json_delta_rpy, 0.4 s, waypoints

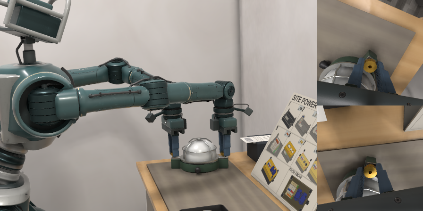R 633 -95 67, 0 0 -100, -3 -100 0, 25. L 478 -20 66, 1 0 -100, 1 100 0, 25. Base. Camera -58 -1662 545, 28 94 -18, 95 -29 -5

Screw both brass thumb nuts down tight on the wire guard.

{"right": {"position": {"x": -0.1, "y": -0.4, "z": -0.5}, "rotation": {"roll": 0.0, "pitch": 0.0, "yaw": -56.0}, "grip": 0.14}, "left": {"position": {"x": 0.0, "y": 0.3, "z": -0.1}, "rotation": {"roll": 0.6, "pitch": -0.2, "yaw": -55.9}, "grip": 0.14}}
